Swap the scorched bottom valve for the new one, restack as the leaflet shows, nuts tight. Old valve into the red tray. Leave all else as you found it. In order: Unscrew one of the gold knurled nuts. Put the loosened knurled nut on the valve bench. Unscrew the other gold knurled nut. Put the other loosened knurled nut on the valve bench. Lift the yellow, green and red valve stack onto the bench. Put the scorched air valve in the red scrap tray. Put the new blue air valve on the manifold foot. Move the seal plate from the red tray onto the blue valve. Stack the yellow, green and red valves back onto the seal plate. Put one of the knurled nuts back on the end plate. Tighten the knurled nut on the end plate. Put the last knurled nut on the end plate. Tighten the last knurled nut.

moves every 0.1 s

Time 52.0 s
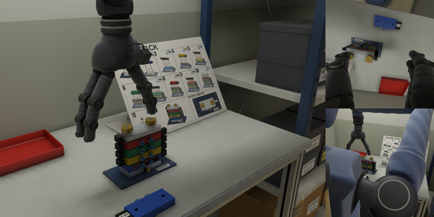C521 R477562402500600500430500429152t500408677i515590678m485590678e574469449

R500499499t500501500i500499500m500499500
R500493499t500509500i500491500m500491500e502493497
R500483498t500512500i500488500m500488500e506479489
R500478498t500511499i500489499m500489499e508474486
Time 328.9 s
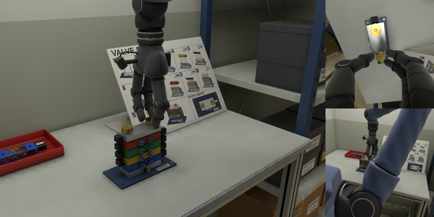C521 R493571424500600500457500590028t500474676i515525678m485524678e601444417

Rt500502500i500498500m500499500e499504507
R500499498t500505500i500496500m500496500e500507512
Re500509513
R500499498500501500500t500505500i500496500m500496500e500509513
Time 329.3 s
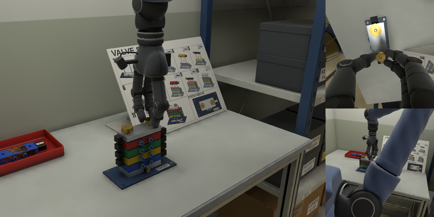C521 R493571424500600500457500590021t500478677i515522678m485521678e601446420

Rt500499500i500496500m500496500e500509513
R500498498500504500500t500499500i500496500m500496500e499510515
R500499498500513500500t500506498i500497499m500497499e499518524
R499499498500522500500t500520492i500487495m500487495e498527535
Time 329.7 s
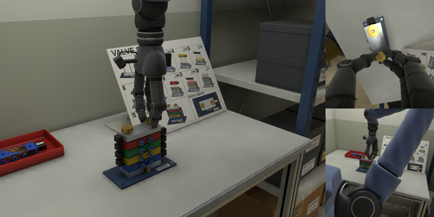C521 R493571423500600500470500595019t500479676i515520678m485520678e602451427

R499499499500533500500t500531485i500478490m500478490e497533540
R499499499500543499500t500532483i500476489m500474488
R499499499500548499500t500531484m500475489
R499498499500549500500m500477490
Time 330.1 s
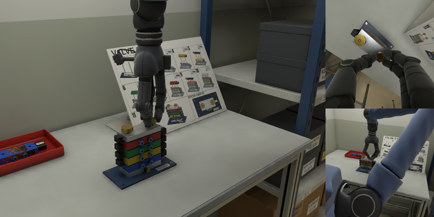C521 R492571423500600500532500595013t500482675i515517677m485518677e601461439

R499498500500549500500
R500498500500549500500e497508507
R500499500500549500500
R500499500501549500500
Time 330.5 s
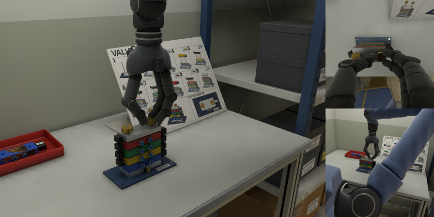C521 R492571424499600499587501549013t500482675i515517677m485518677e600465443

R500499500500547499500e498501501
R500499499500546499500
R501498499500547500500e499503502
R501499500500547500500
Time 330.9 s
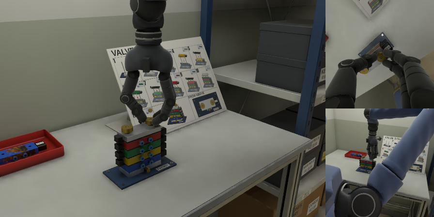C521 R492571424499600500598501482013t500482675i515517677m485518677e600466444

R501499499500549500500
R501499499500549499500e497508507
R501499499500549499500
R501498499500549499500e498508507
